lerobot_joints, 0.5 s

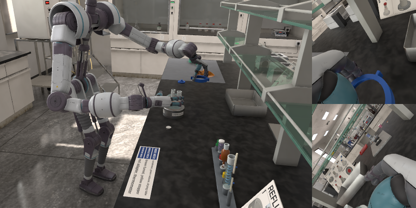R joints 19 28 -14 99 93 -36 28, 670 -100 967, 6 99 -9, 99 -7 -10, 119, tips 21 -14 152, 30 128 154, 6 130 154. L joints 53 50 -45 98 24 -99 90, 716 437 949, 1 1 -100, -47 -88 -1, 114, tips 21 13 152, 30 -123 155, 6 -120 154. Torso joints 548. Base. Camera 1139 -1455 1512, -36 85 -39, 92 40 3
{"right_j1.pos": 19.2, "right_j2.pos": 27.8, "right_j3.pos": -14.4, "right_j4.pos": 99.1, "right_j5.pos": 93.1, "right_j6.pos": -36.0, "right_j7.pos": 28.2, "right_grip.pos": 100, "right_thumb_x.pos": 21.2, "right_thumb_y.pos": -14.0, "right_thumb_z.pos": 151.7, "right_index_x.pos": 30.1, "right_index_y.pos": 128.3, "right_index_z.pos": 154.0, "right_middle_x.pos": 5.9, "right_middle_y.pos": 130.1, "right_middle_z.pos": 154.3, "left_j1.pos": 52.8, "left_j2.pos": 49.9, "left_j3.pos": -44.7, "left_j4.pos": 97.6, "left_j5.pos": 23.7, "left_j6.pos": -98.9, "left_j7.pos": 90.1, "left_grip.pos": 96, "left_thumb_x.pos": 20.7, "left_thumb_y.pos": 13.4, "left_thumb_z.pos": 151.7, "left_index_x.pos": 29.6, "left_index_y.pos": -122.7, "left_index_z.pos": 155.4, "left_middle_x.pos": 6.0, "left_middle_y.pos": -119.8, "left_middle_z.pos": 154.2, "t1.pos": 547.8, "forward.pos": 0.0, "left.pos": 0.0, "turn_left.pos": 0.0}

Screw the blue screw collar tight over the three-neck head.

{"right_j1.pos": 19.2, "right_j2.pos": 27.9, "right_j3.pos": -14.5, "right_j4.pos": 99.2, "right_j5.pos": 93.0, "right_j6.pos": -35.9, "right_j7.pos": 28.3, "right_grip.pos": 100, "right_thumb_x.pos": 21.5, "right_thumb_y.pos": -13.7, "right_thumb_z.pos": 152.2, "right_index_x.pos": 30.1, "right_index_y.pos": 130.3, "right_index_z.pos": 153.7, "right_middle_x.pos": 6.0, "right_middle_y.pos": 130.3, "right_middle_z.pos": 154.3, "left_j1.pos": 56.7, "left_j2.pos": 41.5, "left_j3.pos": -48.6, "left_j4.pos": 104.5, "left_j5.pos": 21.5, "left_j6.pos": -109.8, "left_j7.pos": 92.3, "left_grip.pos": 84, "left_thumb_x.pos": 19.6, "left_thumb_y.pos": 4.4, "left_thumb_z.pos": 154.0, "left_index_x.pos": 29.3, "left_index_y.pos": -120.0, "left_index_z.pos": 156.1, "left_middle_x.pos": 5.8, "left_middle_y.pos": -112.8, "left_middle_z.pos": 154.3, "t1.pos": 547.7, "forward.pos": -0.1, "left.pos": -0.2, "turn_left.pos": 0.0}
